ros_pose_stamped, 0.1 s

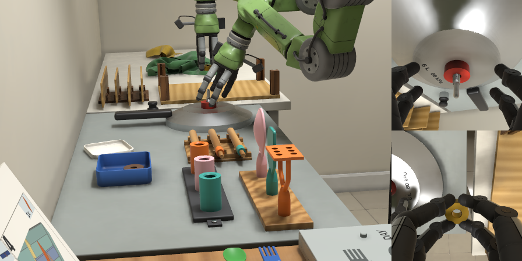R 452 -181 930, 0 0 -100, 34 -94 0, 3, tips 19 -9 146, 18 10 145, -18 10 146, -18 -10 145. L 402 -33 877, 45 -3 -89, 8 100 0, 98, tips 19 57 146, 18 -57 147, -18 -57 147, -18 57 147. Base. Camera -9 1637 1236, 26 -93 -26, -97 -26 -4
right_pose: {position: {x: 0.4524, y: -0.1814, z: 0.9302}, orientation: {x: 0.985, y: 0.172, z: 0.000, w: 0.000}}
right_gripper: {position: 0.0028}
right_thumb: {thumb_x: 0.0187, thumb_y: -0.0089, thumb_z: 0.1457}
right_index: {index_x: 0.0184, index_y: 0.0100, index_z: 0.1452}
right_middle: {middle_x: -0.0184, middle_y: 0.0097, middle_z: 0.1456}
right_ring: {ring_x: -0.0184, ring_y: -0.0098, ring_z: 0.1450}
left_pose: {position: {x: 0.4024, y: -0.0328, z: 0.8766}, orientation: {x: 0.038, y: 0.972, z: -0.007, w: 0.233}}
left_gripper: {position: 0.0980}
left_thumb: {thumb_x: 0.0189, thumb_y: 0.0572, thumb_z: 0.1464}
left_index: {index_x: 0.0184, index_y: -0.0568, index_z: 0.1468}
left_middle: {middle_x: -0.0184, middle_y: -0.0568, middle_z: 0.1470}
left_ring: {ring_x: -0.0184, ring_y: 0.0567, ring_z: 0.1469}
base: {forward: 0.0000, left: 0.0000, turn_left: 0.000}

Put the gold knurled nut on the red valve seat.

right_pose: {position: {x: 0.4525, y: -0.1815, z: 0.9304}, orientation: {x: 0.985, y: 0.172, z: 0.000, w: 0.000}}
right_gripper: {position: 0.0000}
right_thumb: {thumb_x: 0.0171, thumb_y: -0.0008, thumb_z: 0.1418}
right_index: {index_x: 0.0224, index_y: -0.0010, index_z: 0.1402}
right_middle: {middle_x: -0.0144, middle_y: -0.0012, middle_z: 0.1406}
right_ring: {ring_x: -0.0144, ring_y: -0.0007, ring_z: 0.1410}
left_pose: {position: {x: 0.3977, y: -0.0316, z: 0.8772}, orientation: {x: 0.037, y: 0.947, z: -0.010, w: 0.319}}
left_gripper: {position: 0.0986}
left_thumb: {thumb_x: 0.0189, thumb_y: 0.0574, thumb_z: 0.1464}
left_index: {index_x: 0.0184, index_y: -0.0573, index_z: 0.1466}
left_middle: {middle_x: -0.0184, middle_y: -0.0568, middle_z: 0.1469}
left_ring: {ring_x: -0.0184, ring_y: 0.0567, ring_z: 0.1468}
